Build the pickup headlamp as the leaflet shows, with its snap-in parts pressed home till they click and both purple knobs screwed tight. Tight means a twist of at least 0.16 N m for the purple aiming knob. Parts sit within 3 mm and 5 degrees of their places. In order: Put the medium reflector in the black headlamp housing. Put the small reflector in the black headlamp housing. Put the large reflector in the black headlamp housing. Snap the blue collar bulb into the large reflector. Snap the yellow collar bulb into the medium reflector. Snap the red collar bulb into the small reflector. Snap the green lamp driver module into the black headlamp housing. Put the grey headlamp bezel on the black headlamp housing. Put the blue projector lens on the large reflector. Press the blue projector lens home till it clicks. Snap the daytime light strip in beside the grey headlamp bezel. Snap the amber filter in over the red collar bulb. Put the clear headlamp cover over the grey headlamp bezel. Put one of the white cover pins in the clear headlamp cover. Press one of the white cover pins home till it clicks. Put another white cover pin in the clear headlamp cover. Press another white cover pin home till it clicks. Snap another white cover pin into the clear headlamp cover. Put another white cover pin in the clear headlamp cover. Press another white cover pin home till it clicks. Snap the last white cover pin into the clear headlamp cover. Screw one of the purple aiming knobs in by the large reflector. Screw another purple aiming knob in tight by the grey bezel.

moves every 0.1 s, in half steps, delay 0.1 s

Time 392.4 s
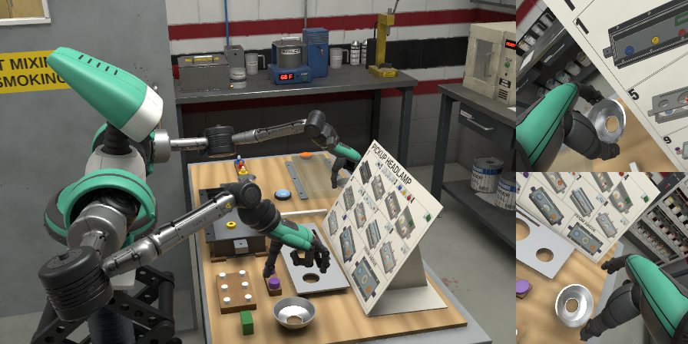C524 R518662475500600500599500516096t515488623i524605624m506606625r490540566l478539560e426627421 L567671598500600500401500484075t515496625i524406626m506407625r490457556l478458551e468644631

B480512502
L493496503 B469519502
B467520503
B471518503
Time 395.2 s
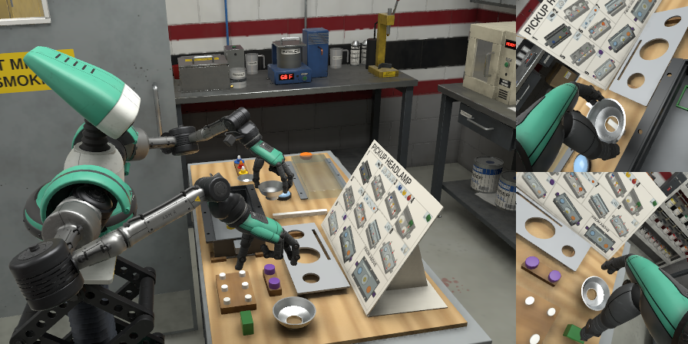C524 R503662482500600500599500517096t515488623i524605624m506606625r490540566l478539560e411627427 L503667590501600500410501543075t515496625i524406626m506407625r490457556l478458551e432654662

L406508466500540502500e470502523
L404518466500538502500
L408528469500534502500
L429540474500524502500
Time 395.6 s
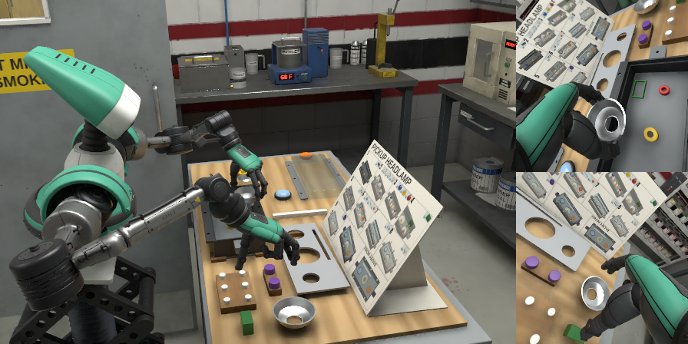C524 R503662482500600500599500517096t515488623i524605624m506606625r490540566l478539560e411627427 L484670583501600500425501566075t515496625i524406626m506407625r490457556l478458551e425656667

L456544485500512502500
L479532493
hold
hold
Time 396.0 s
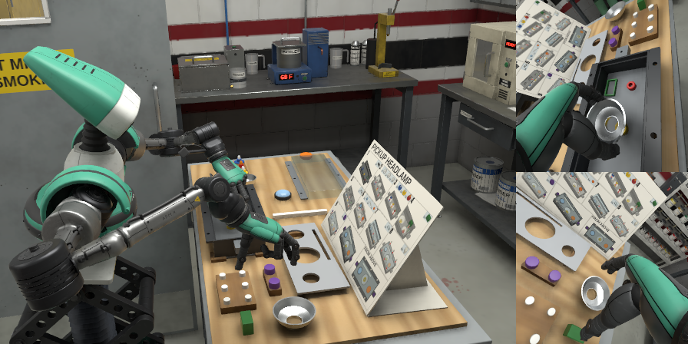C524 R503662482500600500599500517096t515488623i524605624m506606625r490540566l478539560e411627427 L476677580500600500430500571075t515496625i524406626m506407625r490457556l478458551e422658668

hold
L500506502
L497514504
L497522504
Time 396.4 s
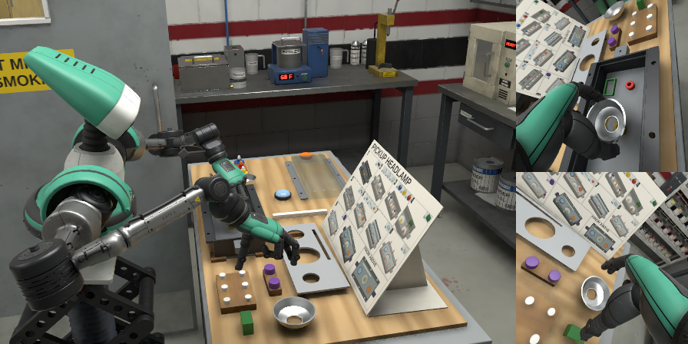C524 R503662482500600500599500517096t515488623i524605624m506606625r490540566l478539560e411627427 L476678581500600500430500571075t515496625i524406626m506407625r490457556l478458551e421659669

L500526502
L500526502
L500524500
L500518500
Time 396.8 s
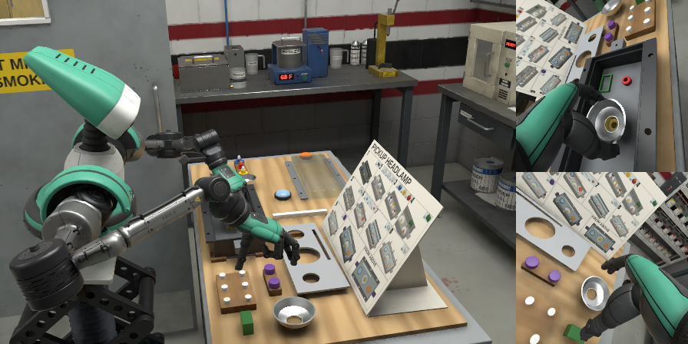C524 R503662482500600500599500517096t515488623i524605624m506606625r490540566l478539560e411627427 L476683581500600500430500571075t515496625i524406626m506407625r490457556l478458551e419660669

L500514500
L500512500
L500510500
L500506500
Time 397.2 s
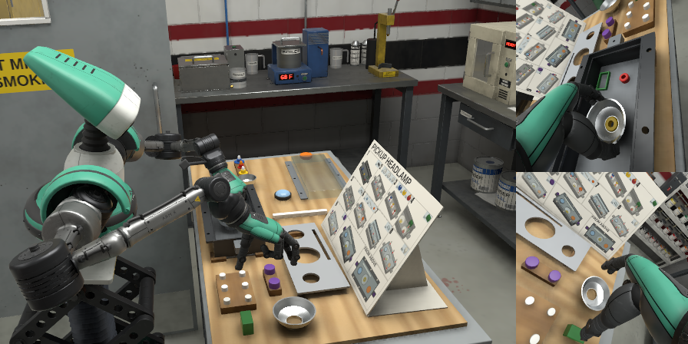C524 R503662482500600500599500517096t515488623i524605624m506606625r490540566l478539560e411627427 L476686581500600499430500571075t515497625i524406626m506407625r490457556l478458551e418661669

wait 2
Lt500493500i500504500m500504500
L500500500t501500500i500500501m500501500
Lt500501500i500499500m500499500
Lt500501500i500498500m500498500
Lt500501500i500498500m500497500
L500498500t500502500i500497500m500497500
L500488500t500509500i500495500m500494500r500501504l500501503
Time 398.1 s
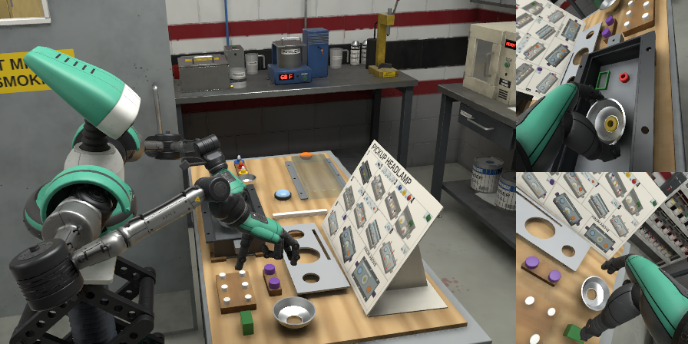C524 R503662482500600500599500517096t515488623i524605624m506606625r490540566l478539560e411627427 L476686581500600500430500571081t515499624i524402626m506404625r490457556l478458551e418661669

L500476502i500495499
L499456506i500498500r500502507l501502506
L501442516498498500500l500501503
L506444550498486500500r500500503l500500503
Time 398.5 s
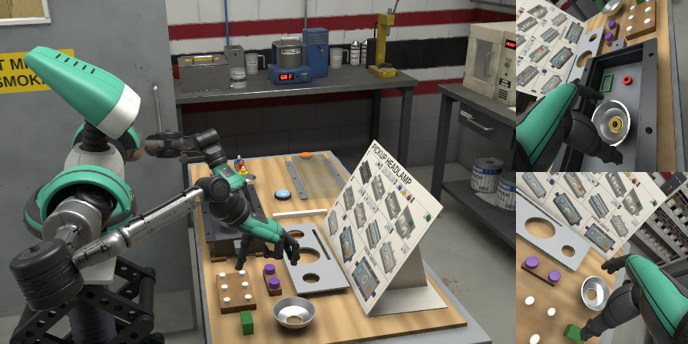C524 R503662482500600500599500517096t515488623i524605624m506606625r490540566l478539560e411627427 L476678582500600499430501571093t515508624i524400626m506399625r490459562l478460556e419659670

L511456581500472500500r500500502l500500502
L513472597500464500500r500500502
L512482597500462500500
L513488593500462500500r500500502l501500501
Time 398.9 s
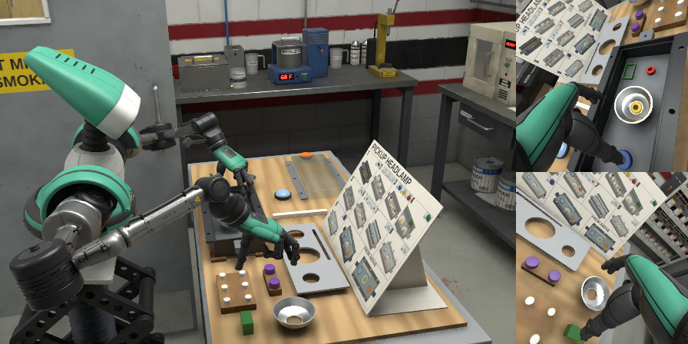C524 R503662482500600500599500517096t515488623i524605624m506606625r490540566l478539560e411627427 L479672600501600499416501554094t515508624i524399626m506399625r490459565l478460558e408652676

L514490589502462500500r500501501
L512494587502462500500
L512496585500460500500l500501501
L512496585500460500500
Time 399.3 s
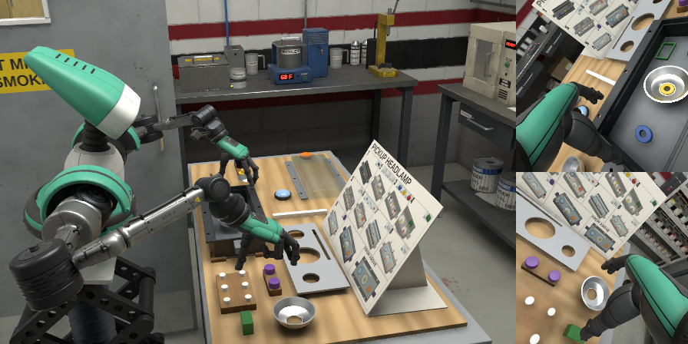C524 R503662482500600500599500517096t515488623i524605624m506606625r490540566l478539560e411627427 L482671618501600499404501529094t515508624i524399626m506399625r490460566l479460559e397647680

L512496587500462500500
L512498589502462500500
L513500593502462500500
L514506598500462500500
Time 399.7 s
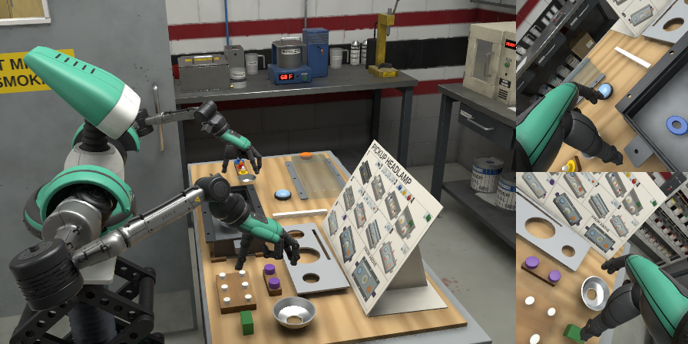C524 R503662482500600500599500517096t515488623i524605624m506606625r490540566l478539560e411627427 L484671636500600500400500503094t515508624i524399626m506399625r490460566l478461559e390642682

L514512598500464500500
L511524581502476500500
L509532558502486500500
L503524531
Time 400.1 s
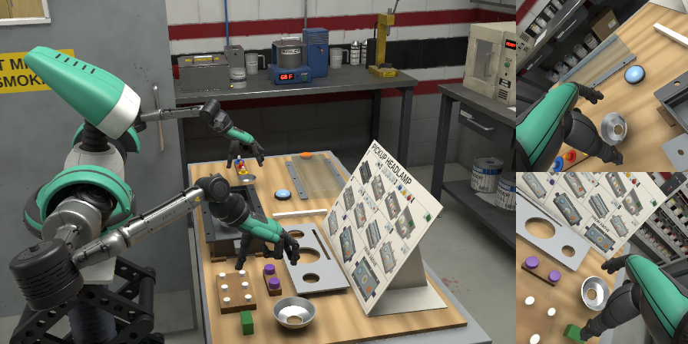C524 R503662482500600500599500517096t515488623i524605624m506606625r490540566l478539560e411627427 L487675652500600500401500484094t515508624i524399626m506399625r490460566l478461559e385639682

L500508512
hold
hold
hold
hold
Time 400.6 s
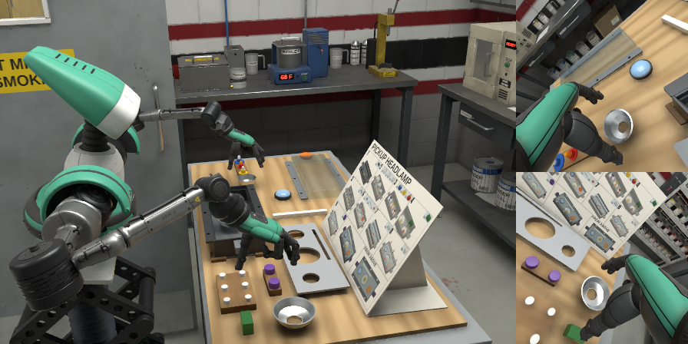C524 R503662482500600500599500517096t515488623i524605624m506606625r490540566l478539560e411627427 L487676654500600500401500484094t515508624i524399626m506399625r490460566l478461559e384638682

L502514498t500497500m500502500
L505530497t500495500i500505500m500505500
L503542496t500495500i500507500
L500542498t500496500i500502499m500505500
L500538502i500502499
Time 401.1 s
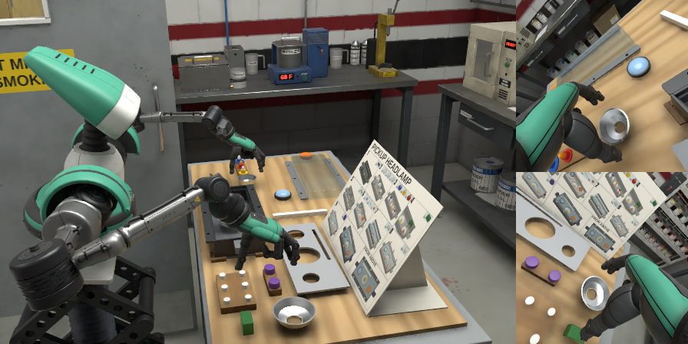C524 R503662482500600500599500517096t515488623i524605624m506606625r490540566l478539560e411627427 L488682653500600500401500484084t515503624i524405626m506403625r490460566l478461559e384639682

L500530502t500496501i500499500
L500520500t500491501i500503501m500504500r500499498l500500498
L500510500t500499500i500501500m500500499r500500501l501500500
L500504500m500499500r500500501
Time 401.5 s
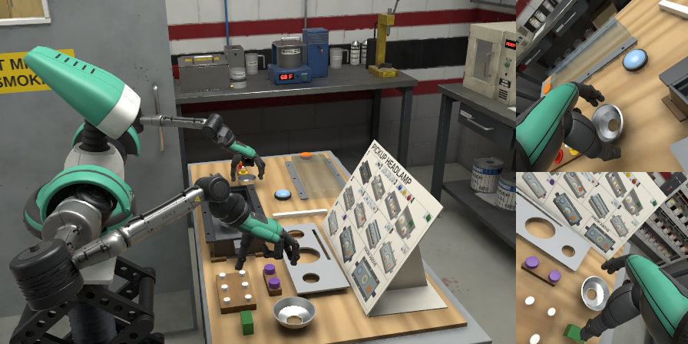C524 R503662482500600500599500517096t515488623i524605624m506606625r490540566l478539560e411627427 L488688653500600500401500484078t515499625i524405626m506406625r490460565l478461559e384640682

Lt500505499m500498500l500500501
hold
hold
Lt500495500i500505500m500505500
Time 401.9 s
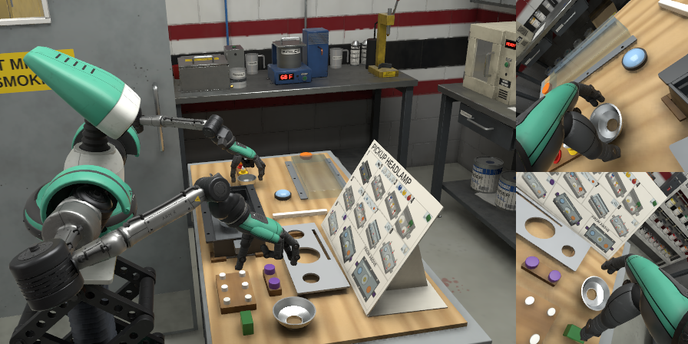C524 R503662482500600500599500517096t515488623i524605624m506606625r490540566l478539560e411627427 L488688653500600500401500484080t515501624i524406625m506405625r490460566l478461559e384640682

hold
Lt500495500m500505500
Lt500495500i500505500m500505500
Lt500495500i500505500m500505500
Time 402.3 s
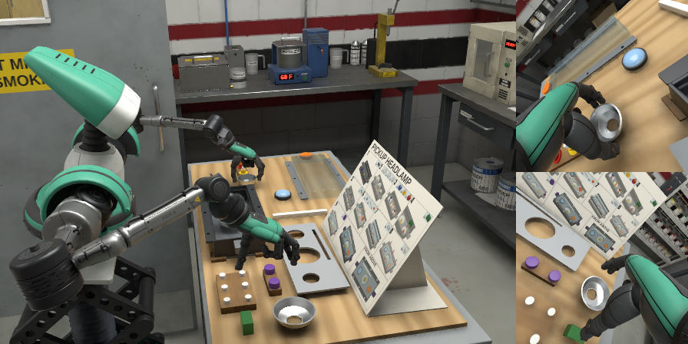C524 R503662482500600500599500517096t515488623i524605624m506606625r490540566l478539560e411627427 L488688653500600500401500484069t515495624i524411625m506411625r490460566l478461559e384640682

Lt500495500m500505500
Lt500496500i500505500m500505500
Lt500501500i500505500m500505500
Lt500499500i500500499m500501500
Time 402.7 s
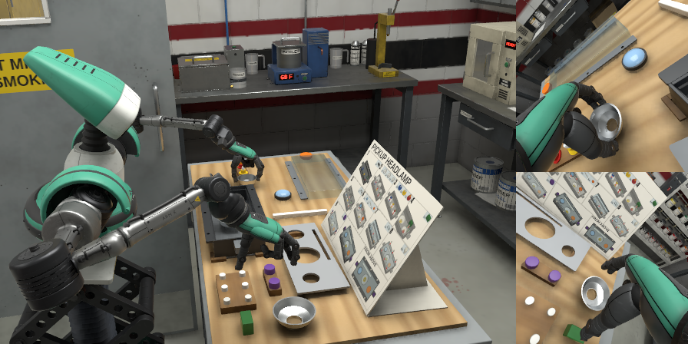C524 R503662482500600500599500517096t515488623i524605624m506606625r490540566l478539560e411627427 L488688653500600500401500484061t515493624i524417625m506416625r490460566l478461559e384640682

Lt500492500i500501500m500501500r500500499l501500499
Lt500485499i500502500m500503499r500500497l501500497
Lt501483499i499506500m500506499
Lt501486499i499507500m500508499r500500497
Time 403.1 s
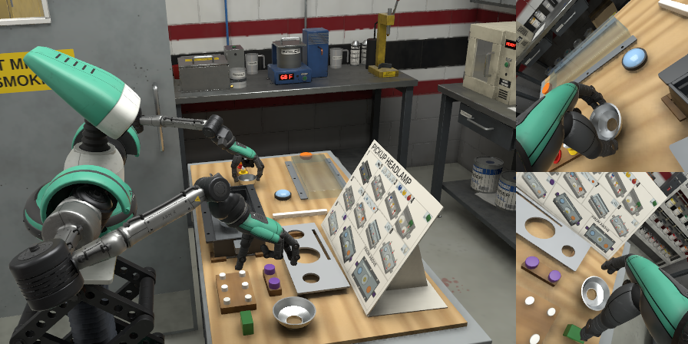C524 R503662482500600500599500517096t515488623i524605624m506606625r490540566l478539560e411627427 L488688653500600500401500484058t515489624i524416625m506415625r490460564l479461557e384640682

Lt501486499i499510500m500510499r500500497l501499497
Lr500500497
Lr500500497
Lr500500497l500500498
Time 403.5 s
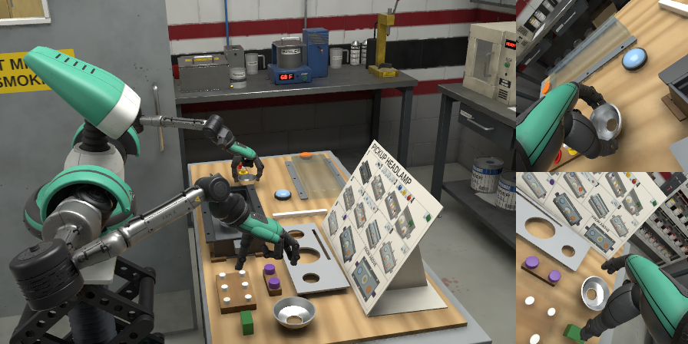C524 R503662482500600500599500517096t515488623i524605624m506606625r490540566l478539560e411627427 L488688653500600500401500484058t515490624i524417626m506417625r490460560l479460554e384640682

L500496500
L498474498
L497448491500502500500i499507499r500499498l500499498
L496424475500508500500
L495414455500516500500
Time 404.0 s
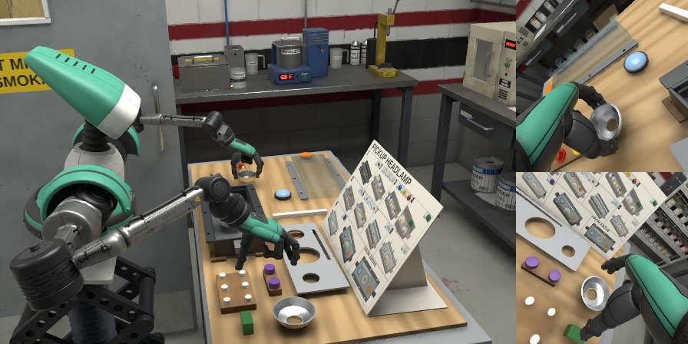C524 R503662482500600500599500517096t515488623i524605624m506606625r490540566l478539560e411627427 L487681652500600500401500484058t515490624i524417625m506417626r491460558l479460552e385639682

L493422430500520500500t500484499r499499499l500499499e533510499
L492440410500522500500e549516496
L490462397500522502500e556522495
L489476391500524502500r500498499
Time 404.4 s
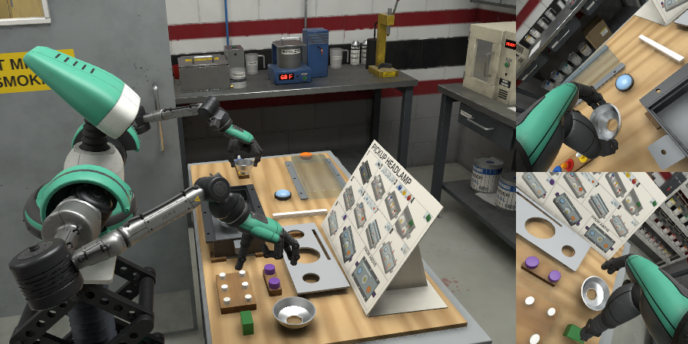C524 R503662482500600500599500517096t515488623i524605624m506606625r490540566l478539560e411627427 L486667638501600500400501498058t515490624i523417625m506417625r490459557l478459551e393642681

L490486389500526500500
L490494389500526500500
L490498389500526500500
L490502389500526502500
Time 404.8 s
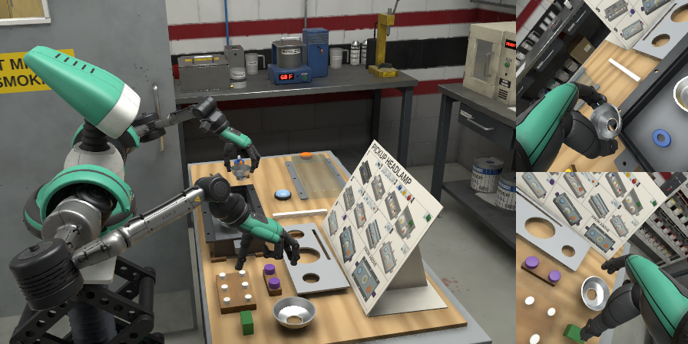C524 R503662482500600500599500517096t515488623i524605624m506606625r490540566l478539560e411627427 L484665615500600500401500516058t515490624i523417625m506417625r490457556l478458551e408649677

L488506387500526502500
L490508389498526500500
L490510389498526500500e574516453
L490514389500524500500e573512447
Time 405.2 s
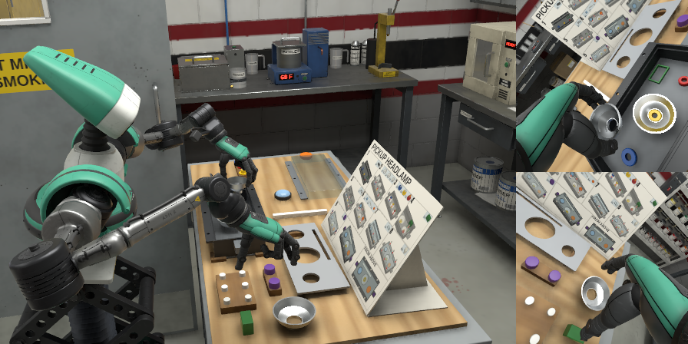C524 R503662482500600500599500517096t515488623i524605624m506606625r490540566l478539560e411627427 L482666593500600500406500533058t515490624i523417625m506417625r490457556l478458551e424653669

L490516389500522500500
L489518391498522500500
L489524393498522500500
L490528399500518500500
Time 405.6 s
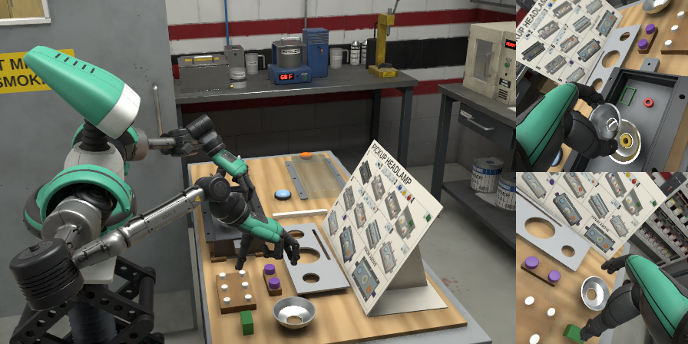C524 R503662482500600500599500517096t515488623i524605624m506606625r490540566l478539560e411627427 L479669570500600500412500548058t515490624i523417625m506417625r490457556l478458551e438656656

L491534418500512498500
L493536444
L496524473498500500500
L499508492
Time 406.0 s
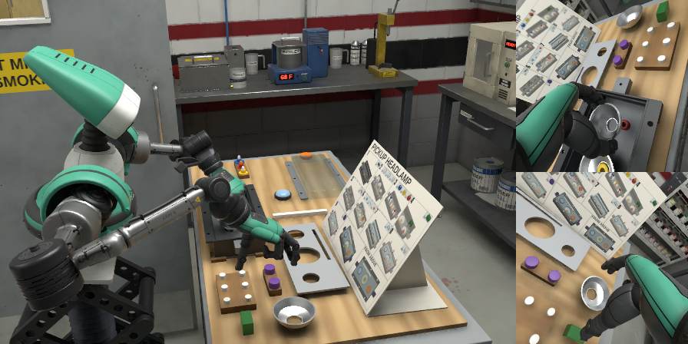C524 R503662482500600500599500517096t515488623i524605624m506606625r490540566l478539560e411627427 L478676555500600500416500554058t515490624i523417625m506417625r490457556l478458551e443659647

L500500500
hold
hold
L498508500501500494500
L498516500502500490500
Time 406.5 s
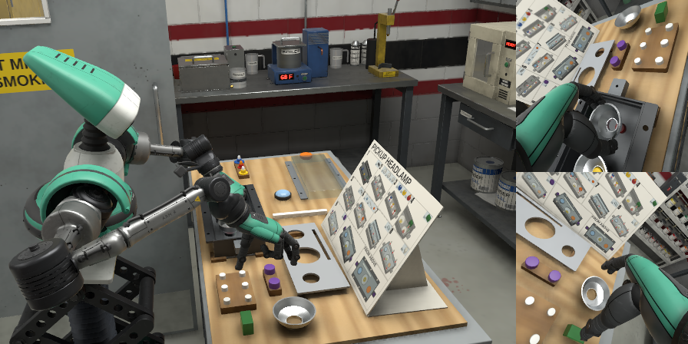C524 R503662482500600500599500517096t515488623i524605624m506606625r490540566l478539560e411627427 L478676555500600500416500554058t515490624i523417625m506417625r490457556l478458551e443660647

L498524500501500492500
L498528500
L500526500t502484499
L500522500
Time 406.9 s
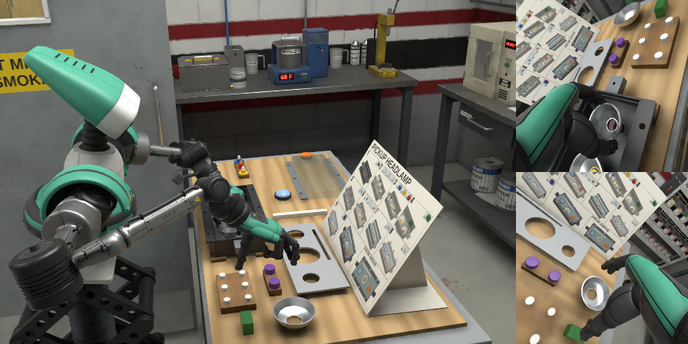C524 R503662482500600500599500517096t515488623i524605624m506606625r490540566l478539560e411627427 L477681555505600500416504554058t515490624i523417625m506417625r490457556l478458551e441662648

L500518500
L500516500
L500512500
L500510502
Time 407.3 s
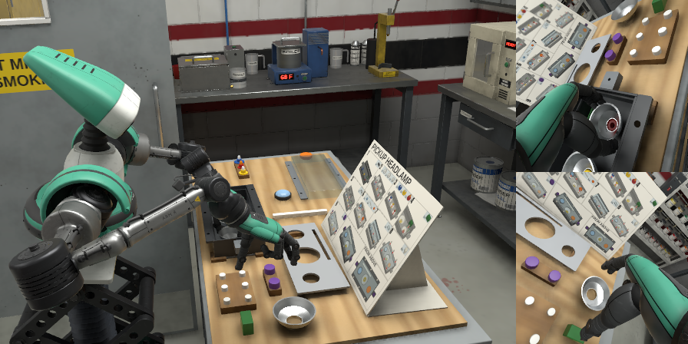C524 R503662482500600500599500517096t515488623i524605624m506606625r490540566l478539560e411627427 L477685555505600500416504554058t516490625i523417625m506417625r490457556l478458551e440664649

hold
hold
Lt500485498i500508500
hold
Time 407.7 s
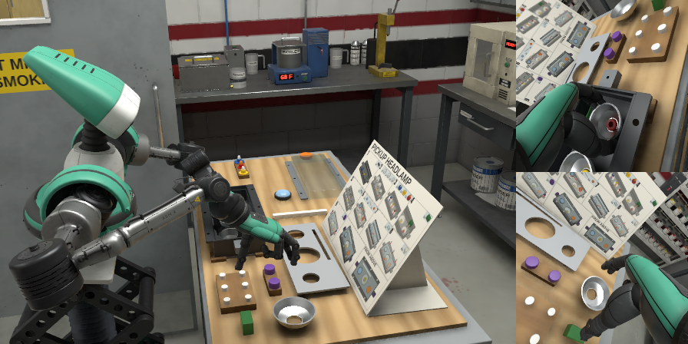C524 R503662482500600500599500517096t515488623i524605624m506606625r490540566l478539560e411627427 L477686555505600500416504554057t516490625i523417625m506417625r490457556l478458551e440664649

hold
R518514489 Lt500492500i500504500m500504499
R538530478 L500498500t500500501i499500500m499500500
R554546468 L500498498t500501500i499499500m500499500
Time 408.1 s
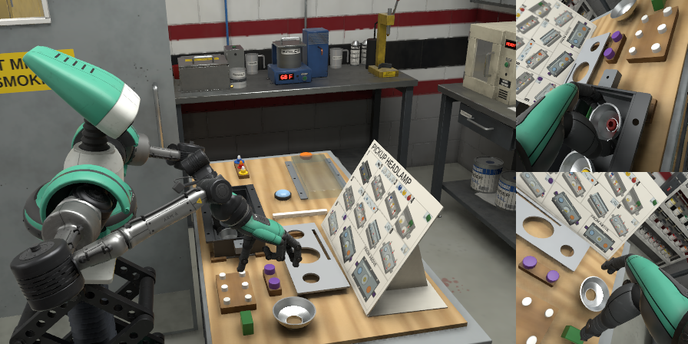C524 R506665480500600500599500517096t515488623i524605624m506606625r490540566l478539560e413628427 L477686555505600500416504554059t516491624i524417625m506416625r490457556l478458551e440664649

R558552465500502498500 L500498500t500501500i500498500m500498500e504492501
R547554471 L505498507t500501500i500497500m500498500
R531546481 L510498514t500502500i500497500m500497500
R516528490 L509488510t500508500i500492500m500492500r500501504l500501503
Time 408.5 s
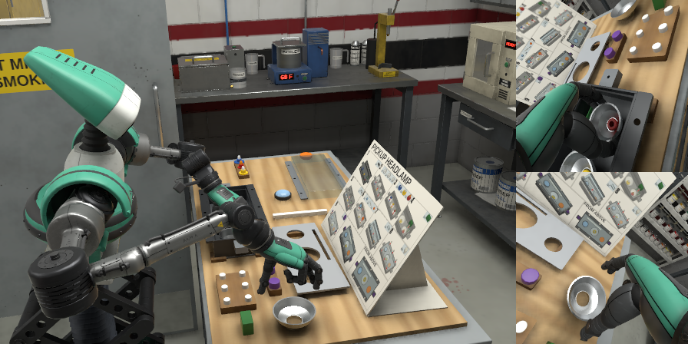C524 R516675474500600500599500517096t515488623i524605624m506606625r490540566l478539560e418632428 L478686556505600501416504554064t516493625i524414625m506414626r490457556l478458551e440663650

L503476507
L500456510r500502507l501502506
L498444524l500501504
L499450559502496500500r500500503l500500502
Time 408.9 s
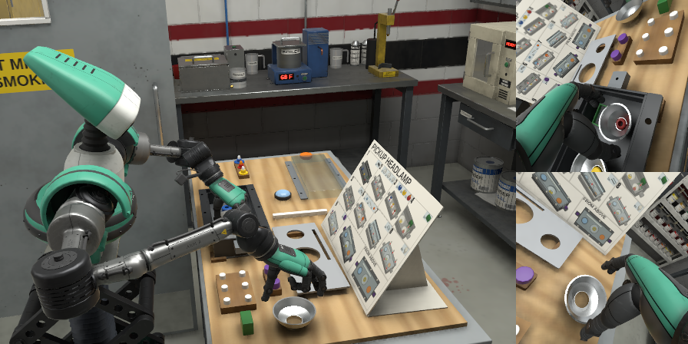C524 R516677474500600500599500516096t515488623i524605624m506606625r490540566l478539560e418632428 L479678558505600500416504554078t516500624i524407625m506407625r490459562l479460556e440660651

L499466593500490500500r500500502l500500502
R500498502 L500480611500486502500r500500502
L499486615500484502500
L500488613500484502500r500500502l500500502e411474573
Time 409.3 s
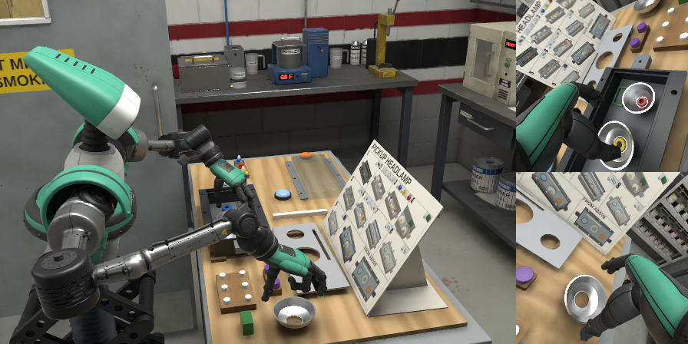C524 R516677474500600500599500516096t515488623i524605624m506606625r490540566l478539560e418632428 L479673576504600501412503548078t516500624i524407625m506407625r490459565l478461558e432658661

L499492615500482502500r500501501
L497494615500482502500
L497496615500482502500
L500494613500482500500
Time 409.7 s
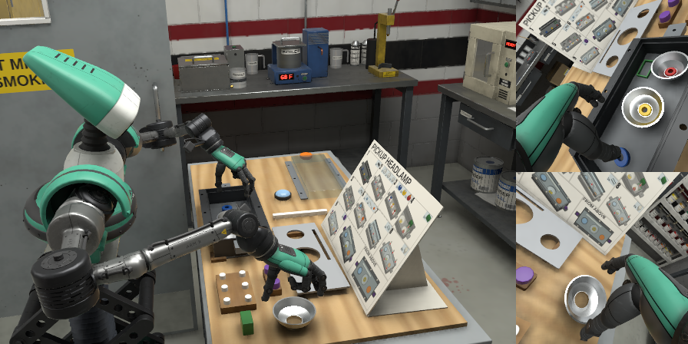C524 R516677474500600500599500516096t515488623i524605624m506606625r490540566l478539560e418632428 L479672602503600501407503535078t516500624i524407625m506407625r490460566l478460560e407650677

L501496616500480500500
L499496615500480502500
L499496615500480502500
L500496613500480500500
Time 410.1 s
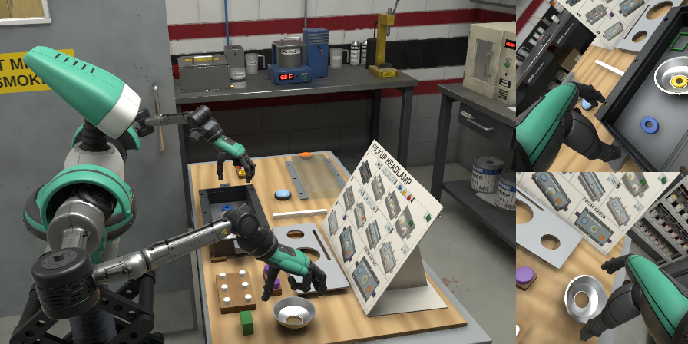C524 R516677474500600500599500516096t515488623i524605624m506606625r490540566l478539560e418632428 L479672625502600501403502522078t516500624i524407625m506407625r490460566l478460560e388640682

L499498615500480500500
L499498615500480500500
L499500615500480502500
L500500613498480502500
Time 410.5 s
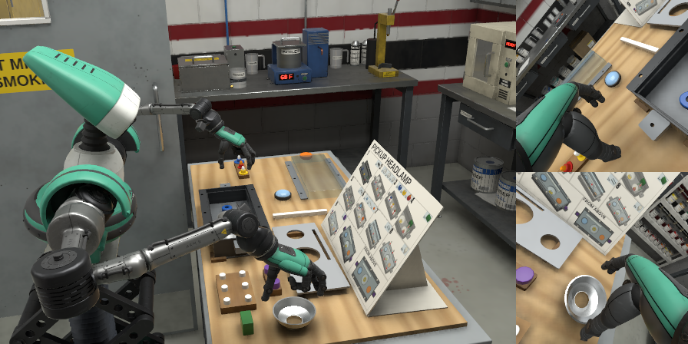C524 R516677474500600500599500516096t515488623i524605624m506606625r490540566l478539560e418632428 L479672649502600501400502509078t516500624i524407625m506407625r490460566l478460560e375630681

L499502615498480502500e471482493
L499502615500480500500e479490494
L499504615502482500500
L500504613500484500500
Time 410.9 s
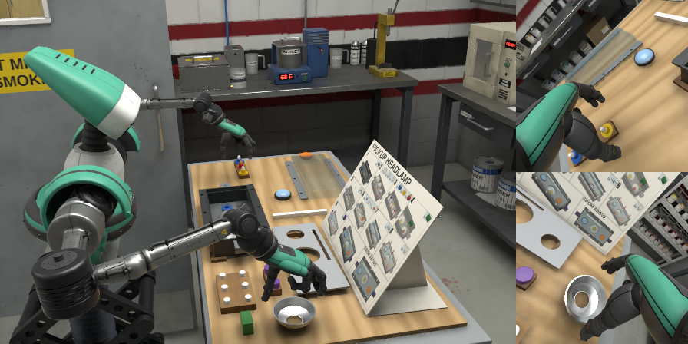C524 R516677474500600500599500516096t515488623i524605624m506606625r490540566l478539560e418632428 L479672672501600500400501495078t516500624i524407625m506407625r490460566l478460560e370627680

L500506613500484500500t499499500
L500510613500484500500
L498516609502488500500
L499522591502492500500
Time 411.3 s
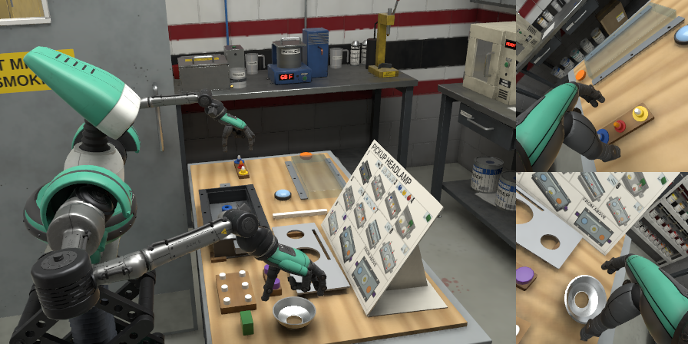C524 R516677474500600500599500516096t515488623i524605624m506606625r490540566l478539560e418632428 L480675695500600500401500485078t515500624i524407625m506407625r490460566l478460560e371628680

L499526567
L500518536
hold
L500500500
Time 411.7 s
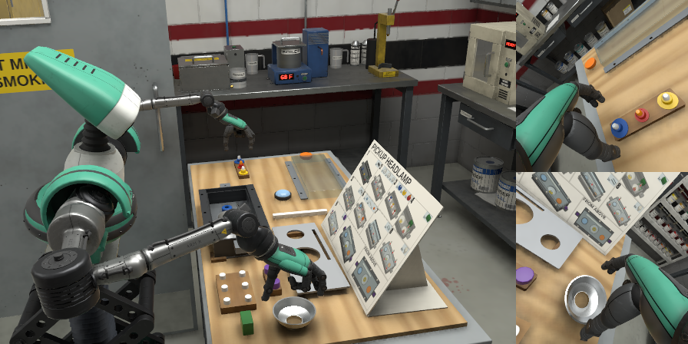C524 R517677474500600500599500516096t515488623i524605624m506606625r490540566l478539560e418632428 L480678704500600500401500484078t515500624i524407625m506407625r490460566l478460560e373630681

hold
hold
R500514500
R502530500
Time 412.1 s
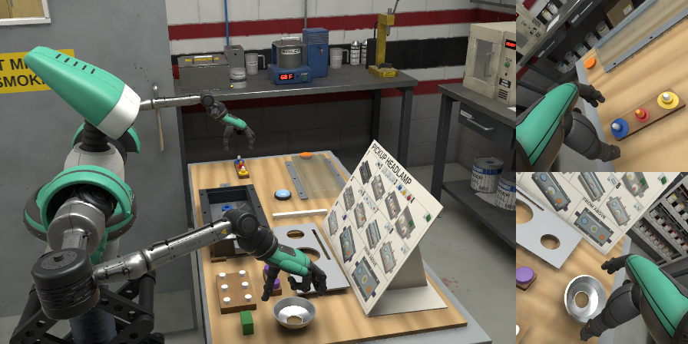C524 R517677474500600500599500516096t515488623i524605624m506606625r490540566l478539560e418632428 L480678704500600500401500484078t515500624i524407625m506407625r490460566l478460560e373630681

R500540500
R500542500
R500538500
R500530500
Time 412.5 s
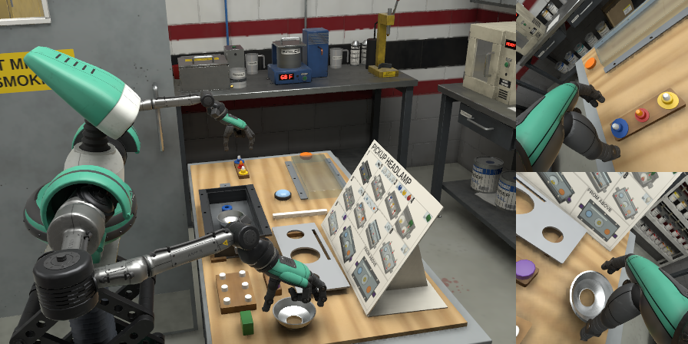C524 R517686474500600500599500516096t515488623i524605624m506606625r490540566l478539560e418633428 L480678704500600500401500484078t515500624i524407625m506407625r490460566l478460560e373630681

R500520500
R500510500
R500504500
hold
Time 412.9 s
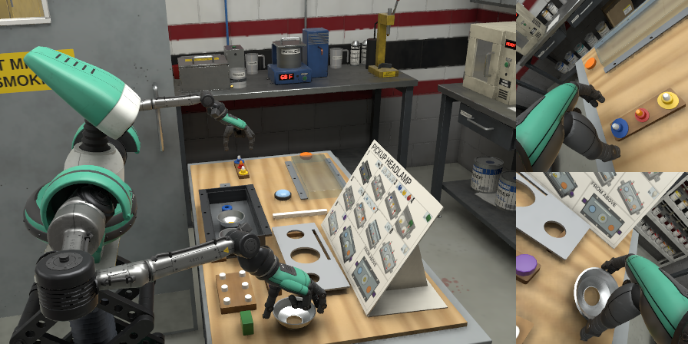C524 R517689474500600500599500517096t515488623i524605624m506606625r490540566l478539560e418633428 L480678704500600500401500484078t515500624i524407625m506407625r490460566l478460560e373630681

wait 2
Rt500505501i500492501m500495500
hold
Rt500504501i500493501m500495500
Ri500500501m500495500
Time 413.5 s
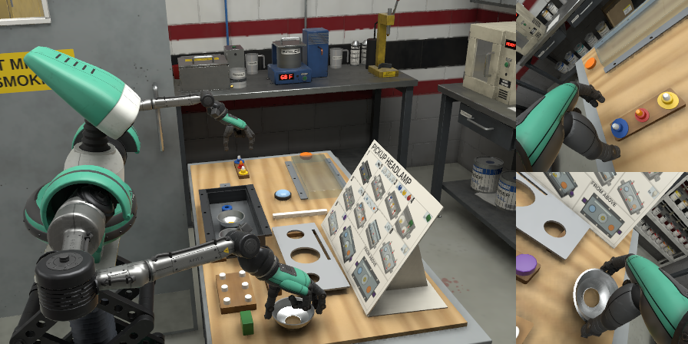C524 R517689474500600500599500516094t515491624i524599625m506602625r490540566l478539560e418633428 L480678704500600500401500484078t515500624i524407625m506407625r490460566l478460560e373630681

Ri500501500m500495500
Rm500495500
Ri500501500m500495500
R500500500t500506501i500499500m500499500
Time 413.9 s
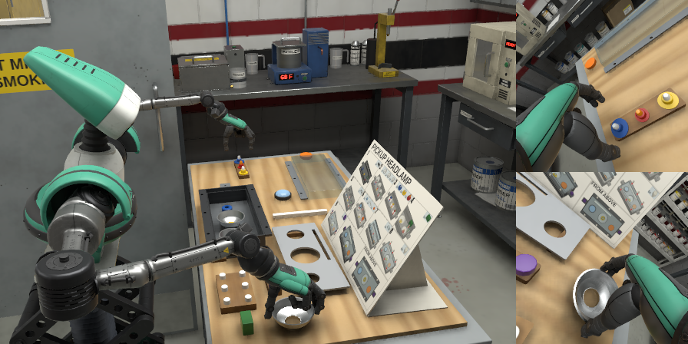C524 R517689474500600500599500516093t515491624i524601625m506597625r490540566l478539560e418633428 L480678704500600500401500484078t515500624i524407625m506407625r490460566l478460560e373630681

Rt500512502i500496501m500496500r500500498l501500498
Rt500518503i499492501m500494500r500500497
Ri499493502m500492501r500500497l501500497
Rt500516502i499492501m500491500r500500497
Rr500500497l501500497
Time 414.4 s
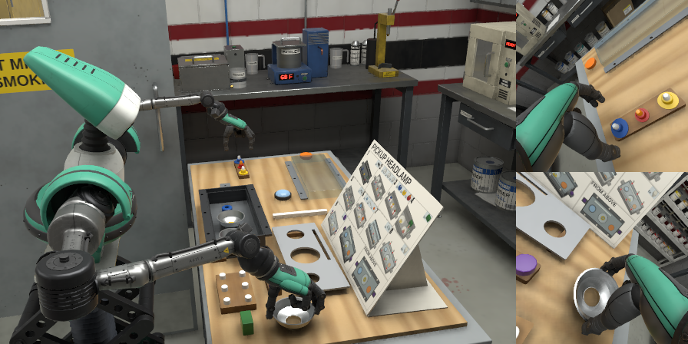C524 R517689474500600500599500516089t515495625i524600626m506598625r490540564l479539557e419633428 L480678704500600500401500484078t515500624i524407625m506407625r490460566l478460560e373630681

Rt500515502r500500497
hold
R498496502i500493502r500500497l500500498
R497474506
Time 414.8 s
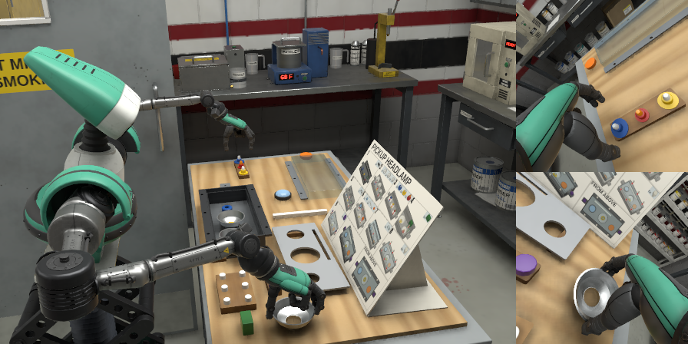C524 R517689474500600500599500516089t515494624i523599625m506597625r490539560l479540555e419633428 L480678704500600500401500484078t515500624i524407625m506407625r490460566l478460560e373630681

R493448515
R485434542500496500500r500501498l500501498
R475436569500490500500
R469448592500486500500
